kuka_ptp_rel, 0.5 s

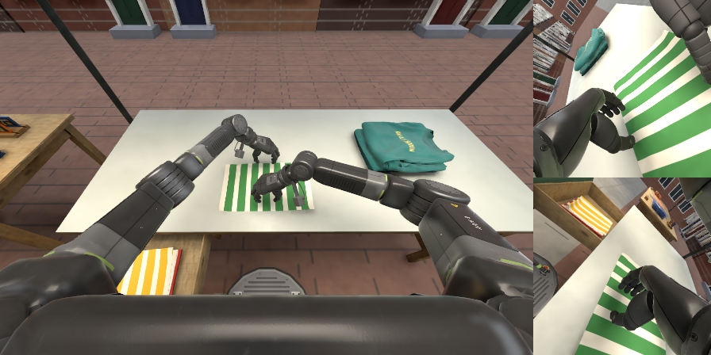R joints 55 31 -80 98 75 -51 -31, 393 -3 853, 5 1 -100, 2 100 1, 45, tips 15 17 124, 21 77 125, 4 77 125, -12 77 122, -28 79 109. L joints 59 6 -55 42 80 -64 -72, 583 5 854, 11 -1 -99, -3 100 -1, 52, tips 15 -13 124, 21 -80 125, 4 -80 126, -12 -81 122, -27 -83 109. Torso joints 364. Base. Head 0 54. Camera 69 -1 1446, 58 0 -81, 0 -100 0

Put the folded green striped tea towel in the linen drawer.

R: PTP_REL {A1 0.17, A2 -0.84, A3 -0.28, A4 -0.93, A5 0.28, A6 -0.46, A7 -0.93}
R: GRIP(45.0)
L: PTP_REL {A1 0.57, A2 -1.36, A3 -0.01, A4 -2.68, A5 0.05, A6 0.02, A7 -2.01}
L: GRIP(52.2)
